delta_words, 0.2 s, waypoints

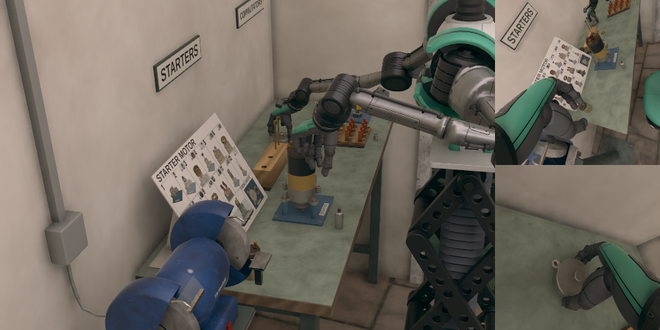R 72 933 2151, 0 100 0, -66 0 75, 71, tips 15 3 125, 24 89 126, 6 89 125, -10 41 57, -22 41 52. L 122 613 1245, 0 100 1, 38 1 -93, 24, tips 15 -27 124, 23 -67 125, 6 -66 125, -10 -41 66, -21 -39 60. Base. Camera 956, -2 44 90, 100 5 0

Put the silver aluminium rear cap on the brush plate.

R up 13 close 15t501524498i499488500m500486498r500502499l501499501 L right 0 open 1t500500500i500500500m500500500l500500500 B500500500
